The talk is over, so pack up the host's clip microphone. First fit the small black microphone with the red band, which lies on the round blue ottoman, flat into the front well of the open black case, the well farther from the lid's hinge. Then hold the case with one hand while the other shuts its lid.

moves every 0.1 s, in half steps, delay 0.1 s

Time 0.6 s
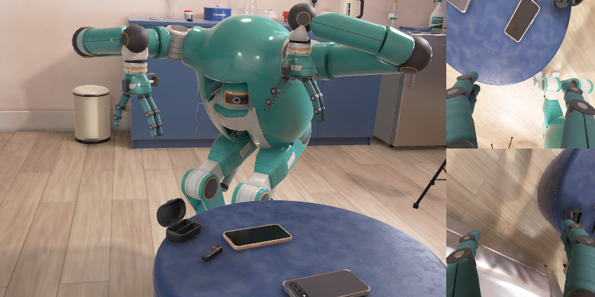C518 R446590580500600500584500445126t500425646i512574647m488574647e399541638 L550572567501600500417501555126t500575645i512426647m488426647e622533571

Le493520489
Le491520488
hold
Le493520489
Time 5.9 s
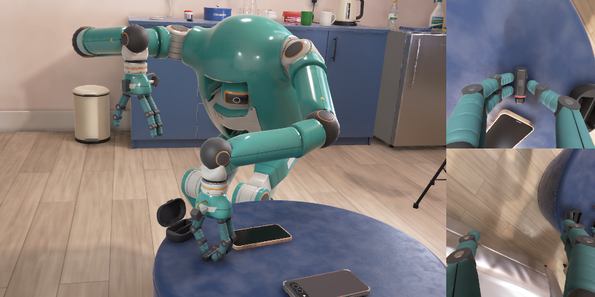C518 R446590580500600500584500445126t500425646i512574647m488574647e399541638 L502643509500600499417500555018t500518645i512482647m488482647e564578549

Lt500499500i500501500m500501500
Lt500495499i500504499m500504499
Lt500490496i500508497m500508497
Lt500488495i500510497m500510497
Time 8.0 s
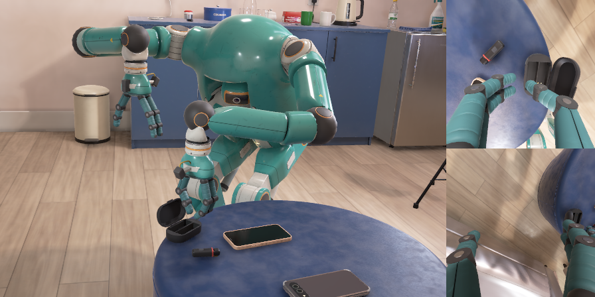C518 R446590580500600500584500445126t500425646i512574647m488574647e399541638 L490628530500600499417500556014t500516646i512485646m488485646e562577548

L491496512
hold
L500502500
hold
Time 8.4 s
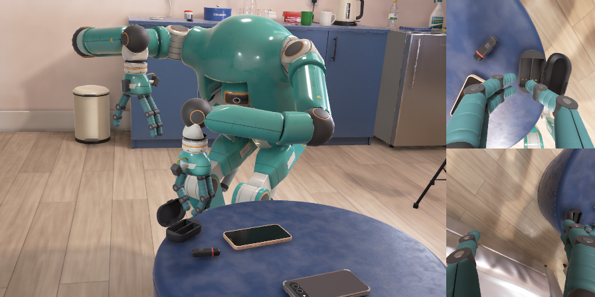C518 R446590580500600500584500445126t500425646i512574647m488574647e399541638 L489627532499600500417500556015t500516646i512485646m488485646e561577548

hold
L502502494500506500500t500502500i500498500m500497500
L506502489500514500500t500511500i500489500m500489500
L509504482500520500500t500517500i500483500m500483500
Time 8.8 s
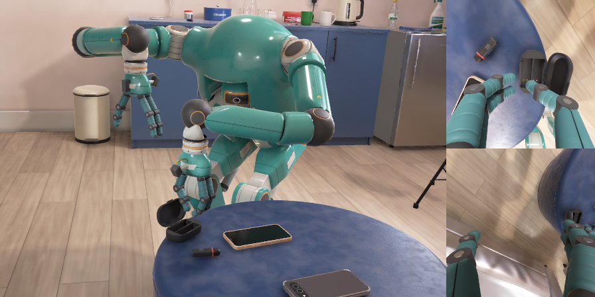C518 R446590580500600500584500445126t500425646i512574647m488574647e399541638 L489628531500600500420500560021t500520646i512482646m488481647e561576548

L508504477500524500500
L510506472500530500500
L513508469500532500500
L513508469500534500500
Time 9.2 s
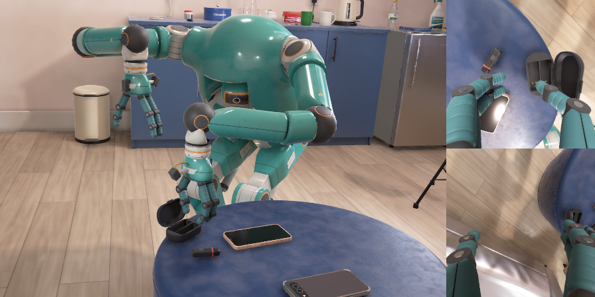C518 R446590580500600500584500445126t500425646i512574647m488574647e399541638 L492629525500600500434500575049t500534646i512468646m488468647e562574548

L513506471500534500500m500499500
L513506471500534500500
L513508469498534499500
L513508469498534499500
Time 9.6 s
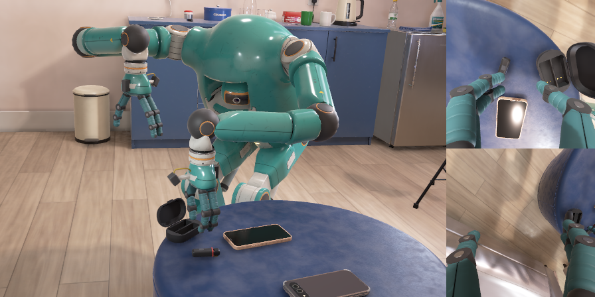C518 R446590580500600500584500445126t500425646i512574647m488574647e399541638 L495631518500600500459500591049t500534646i512467646m488467647e563573547

L513506471500534500500
L510506472500530500500
L508506477500524500500
L505504485500518500500
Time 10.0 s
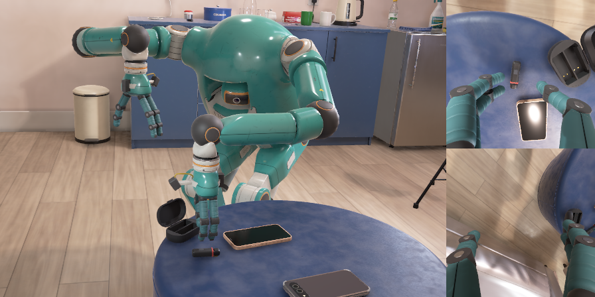C518 R446590580500600500584500445126t500425646i512574647m488574647e399541638 L497632512500600501477499597049t500534646i512467646m488467647e562571546

L506502489500512500500
L505500493498506499500
L501500498
hold
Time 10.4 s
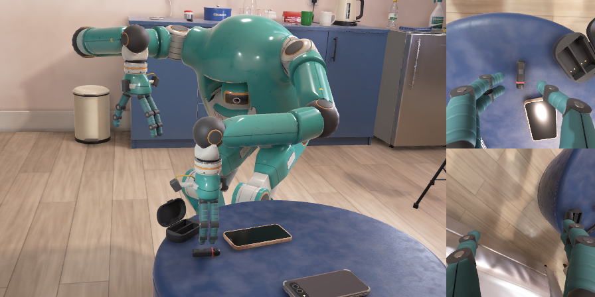C518 R446590580500600500584500445126t500425646i512574647m488574647e399541638 L498632511501600500483500598049t500534646i512467646m488467647e563571546

hold
L500516500t500495500i500504500m500504500
L498532499501500503500i500510500m500510500
L498542499t500495500i500505500m500505500
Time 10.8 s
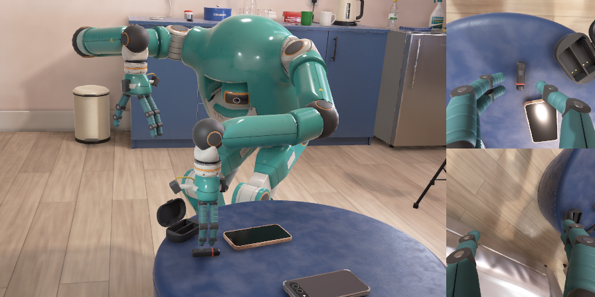C518 R446590580500600500584500445126t500425646i512574647m488574647e399541638 L498636511500600500483500598042t500531646i512471646m488471647e562572547

L498542499t500494500i500505500m500505500
L500536500t500494500i500504500m500504500
L500524500t500494498i500505499m500506499
L500512500t500498500i500502500m500502500
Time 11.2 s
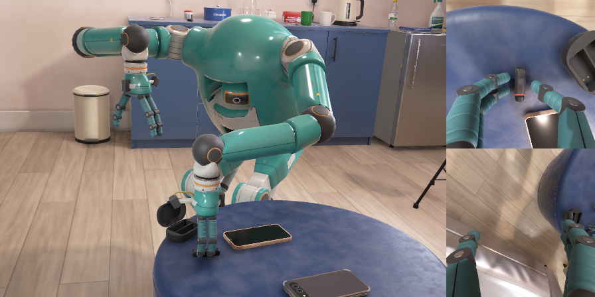C518 R446590580500600500584500445126t500425646i512574647m488574647e399541638 L497643511500600501483499598028t500523645i512478646m488478646e561575548

L500504500
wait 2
Lt500496500i500504500m500504500
Lt500495500m500505500
Lt500495500i500505500m500505500
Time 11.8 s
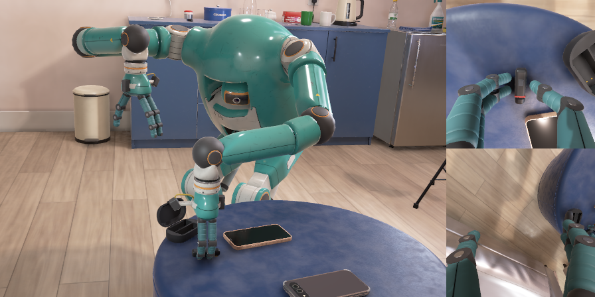C518 R446590580500600500584500445126t500425646i512574647m488574647e399541638 L497644511500600500483499598025t500522646i512479646m488479647e561576548

Lt500496500i500505500m500504500
Lt500494498i500504499m500504499
Lt500499500i500502500m500502500
Lt500497499m500502499
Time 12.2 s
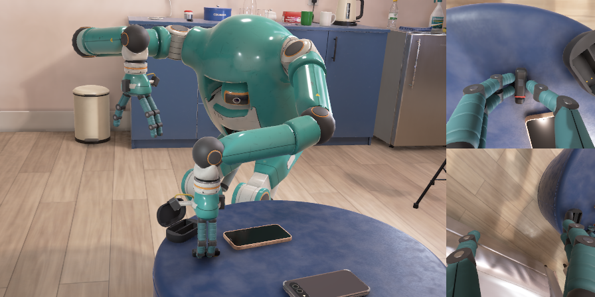C518 R446590580500600500584500445126t500425646i512574647m488574647e399541638 L497644511500600500483499598016t500516645i512484646m488484646e561576548

Lt500495498i500504499m500504499
Lt500492497i500506498m500506498
Lt500494498i500505498m500505498
hold
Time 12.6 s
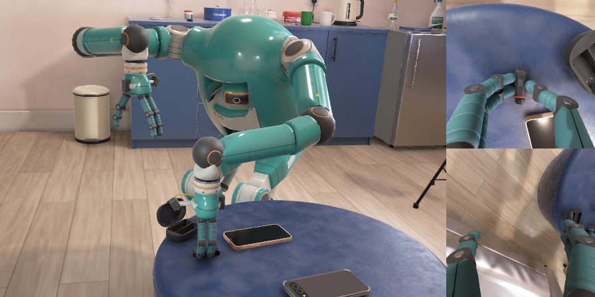C518 R446590580500600500584500445126t500425646i512574647m488574647e399541638 L497644511500600500483499598014t500516645i512484646m488484646e561576548

Lm500504499
hold
L500498500
L499492502500498500500i500504499
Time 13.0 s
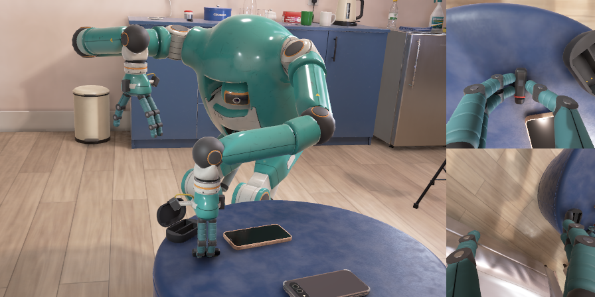C518 R446590580500600500584500445126t500425646i512574647m488574647e399541638 L497643511500600500483499598014t500516645i512484646m488484646e561576548

L499480504500496500500
L497466508500492500500t500495499
L497456509500486500500
L495452515500480500500t500496499i500504499
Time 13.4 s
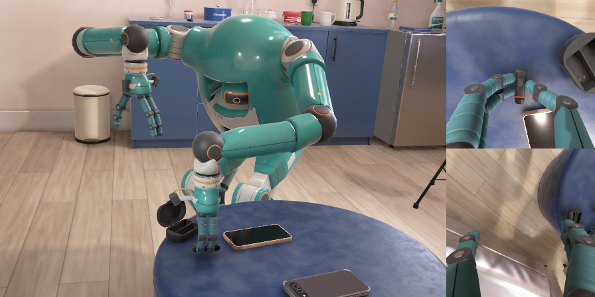C518 R446590580500600500584500445126t500425646i512574647m488574647e399541638 L497638512500600500478500598014t500516645i512484646m488484646e562573547

L493456521501476498500i500503499m500503499
L490472526501472498500t500497499i500502499m500502499
L487486529500468500500t500498499i500501499
L487494531500466500500t500499500m500501500
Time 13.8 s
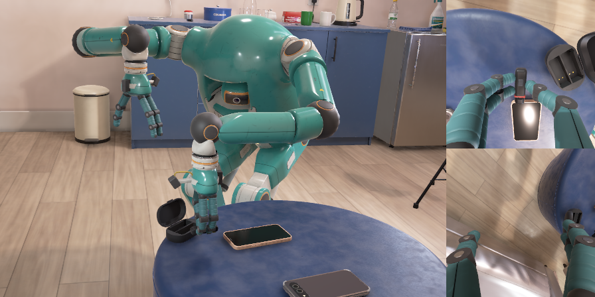C518 R446590580500600500584500445126t500425646i512574647m488574647e399541638 L495630517500600500459500591015t500516645i512484646m488484646e563572547

L486494533502466501500t500498499
L487494531502468501500t500497498i500503499m500503499e494516506
L488494532501468498500
L488494532501468498500t500496499m500504499
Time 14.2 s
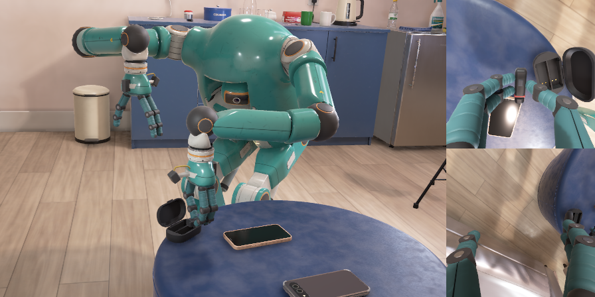C518 R446590580500600500584500445126t500425646i512574647m488574647e399541638 L492629525500600500436500576015t500516645i512484646m488484646e562574548

L487494529500468500500t500493498i500506498m500505498
L489496526500472500500t500491497i500507498m500507498
L492496523500476500500t500492497
L494496517500482500500t500493498i500506499m500506498
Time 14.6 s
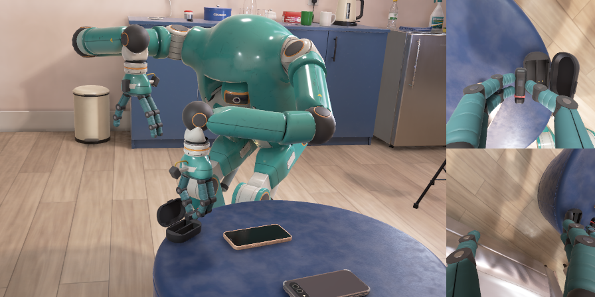C518 R446590580500600500584500445126t500425646i512574647m488574647e399541638 L490628530500600500422500563014t500515645i512484646m488485646e561576548

L496498511502488501500t500494498i500505499m500505498
L498500506t500495499i500504499m500504499
L499500502500498500500t500496499i500503499m500503499
Lt500497499i500502499m500502499
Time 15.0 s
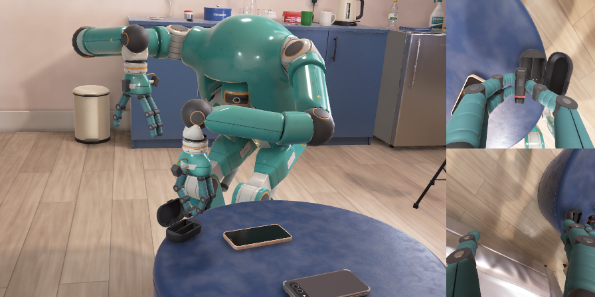C518 R446590580500600500584500445126t500425646i512574647m488574647e399541638 L489627532500600500417500556014t500516646i512484646m488485646e561577549

Lt500498499
L498502499i500501500m500501500
L494514500502500501500t500499499
L489526502503500503500t500498499
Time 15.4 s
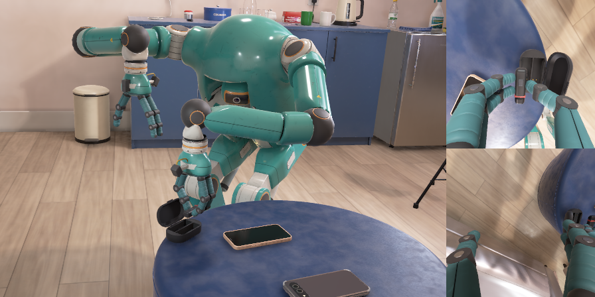C518 R446590580500600500584500445126t500425646i512574647m488574647e399541638 L489628532500600500417500556015t500516646i512484647m488484646e560577549

L488534504i500502499m500502499
L489536502501500504500t500497499i500503499m500503499
L491530501
L497524501t500496499i500503499m500503499
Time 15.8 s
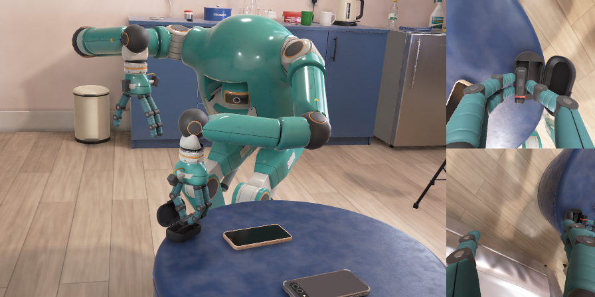C518 R446590580500600500584500445126t500425646i512574647m488574647e399541638 L486635532497600502417497556015t500517645i512484646m488484646e559580550

L500518500
L500514500
hold
hold
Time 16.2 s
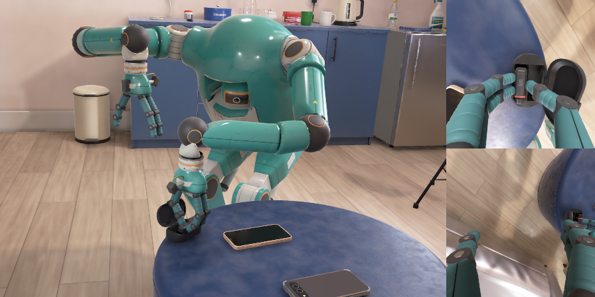C518 R446590580500600500584500445126t500425646i512574647m488574647e399541638 L486639533497600502417497556015t500516645i512484646m488484646e559581551

Lt500497499i500502499
Lm500502499
Lt500498500
Lt500499500i500501500m500501500
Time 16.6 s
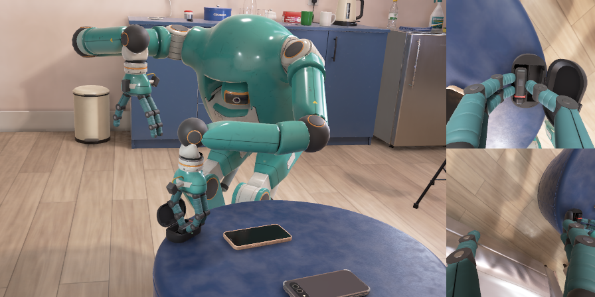C518 R446590580500600500584500445126t500425646i512574647m488574647e399541638 L486639533497600501417497556015t500516645i512484646m488484646e559581551

Lt500501500i500499500m500499500
Lt500502499i500498500m500498500
Lt500503500i500496500m500496500
Lt500504500i500495500m500495500
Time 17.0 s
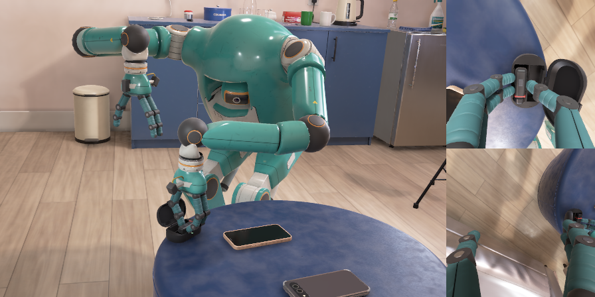C518 R446590580500600500584500445126t500425646i512574647m488574647e399541638 L486639533497600501417497556018t500518645i512483646m488483646e559581551

Lt500504500i500497500m500497500
Li500498500m500498500
hold
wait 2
L505492498
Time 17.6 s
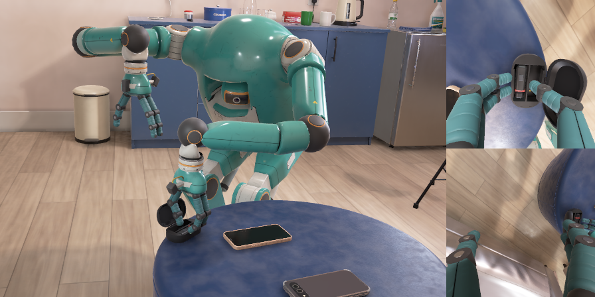C518 R446590580500600500584500445126t500425646i512574647m488574647e399541638 L486639533497600501417497556027t500522645i512479646m488479646e559581551

L511480493
L520468486
L528462480
L528462480
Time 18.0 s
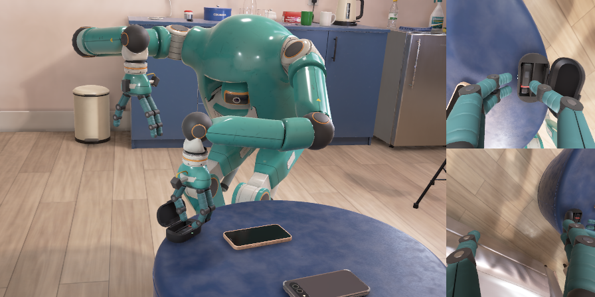C518 R446590580500600500584500445126t500425646i512574647m488574647e399541638 L490632530497600501417497556027t500523645i512479646m488479646e563578549

L525468484
L514482490
L505496498
hold
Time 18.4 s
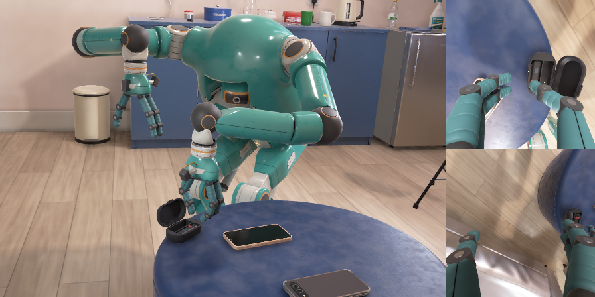C518 R446590580500600500584500445126t500425646i512574647m488574647e399541638 L493628528497600501417497556027t500523645i512479646m488479646e566576548

hold
R501504496498496499500t500504500i500496500m500496500 L500500500504496499500t500504500i500496500m500496500
R503508492494490500500t500512500i500488500m500488500 L500500500506490500500t500513500i500487500m500487500
R503512491490486498500 L498502499508484501500t500520500i500480500m500480500
R504512489488482498500t500510499i500490499m500490499 L498504499510480502500t500525500i500475500m500475500
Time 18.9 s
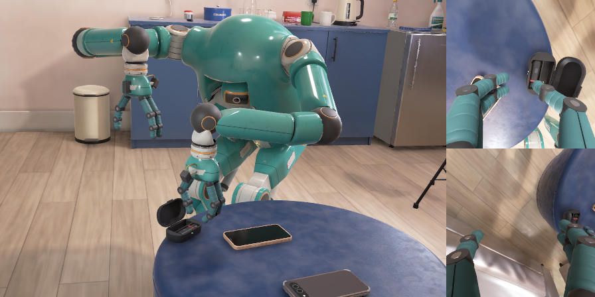C518 R446592579501600495588496452108t500436646i512562647m488562647e398542638 L493628528496600506413494548057t500538646i512464647m488464647e565576548

R505516485486478497500t500507500i500489500m500489500 L498504499515476501500t500526500i500473500m500473500
R507520481484476496500t500506500i500489500m500489500 L500504500516474502500t500524500i500474500m500474500
R507522481482474496500t500506500i500488500m500488500 L499502502516472502500t500515500
R507522481482472496500t500506500i500489500m500489500 L500502500516472502500t500510499i500491499m500491499
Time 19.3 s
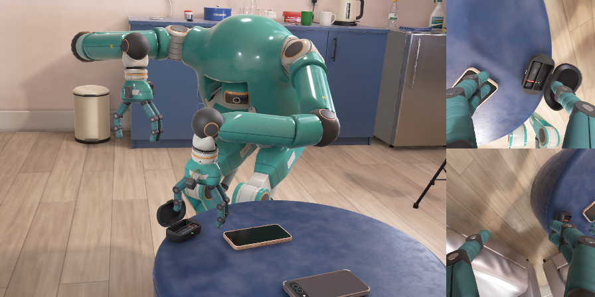C518 R448596575505599485594490468089t500444646i512550647m488550647e397546641 L493629528494599516406489531110t500564646i512436647m488436647e564577549

R507522479482472498500t500507500i500488500m500488500 L498504499516470502500t500506499
R507522479480474497500t500508500i500488500m500488500 L500504500516470502500
R507522481481474495500t500509500i500488500m500488500 L500504500516470502500t500501500m500499500
R507522481482472496500t500509500i500488500m500488500 L499504502516472502500
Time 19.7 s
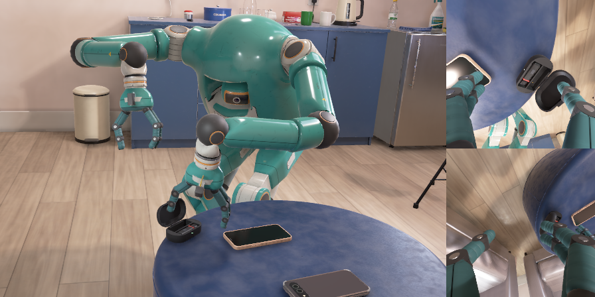C518 R450600570512596473598485489066t500453646i512536647m488536647e395551644 L493630528488596526401485508119t500569645i512433646m488433647e564579550

R507522479482472496500t500509500i500488500m500488500 L499504502518472502500
R507524479482472496500t500510500i500488500m500488500 L500504500518470502500
R507524481482474498500t500512500i500487500m500487500 L500504500516470502500e504516508
R507522479482474498500t500512500i500494500m500494500 L499504502516472502500
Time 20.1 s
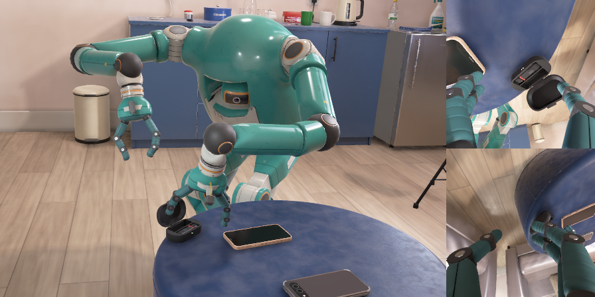C518 R451605566521591464598482512039t500465646i512522647m488522647e394556646 L492630529479592534403484484118t500569645i512433646m488433647e565581551

R507522479482472496500t500513500i500494500m500494500 L499504502516472502500
R506524479482472496500t500513500i500496500m500496500 L500506500516470502500
R506522479481472495500t500503499i500497499m500497499 L500504500516470502500
R507522479481472495500t500510496i500491497m500491497 L500504500516470502500
